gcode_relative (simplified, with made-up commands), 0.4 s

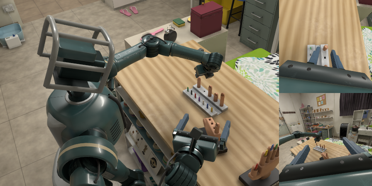R 411 -196 1241, 50 86 -7, 86 -49 13, 110. L 553 427 909, -13 58 -80, 98 21 -1, 36. Base. Camera 242 -760 1878, -1 75 -66, 99 -7 -10

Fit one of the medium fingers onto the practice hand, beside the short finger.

T2 G91 G1 X-1.0 Y21.7 Z-3.8 A0.1 B-0.3 C12.1 S36.2
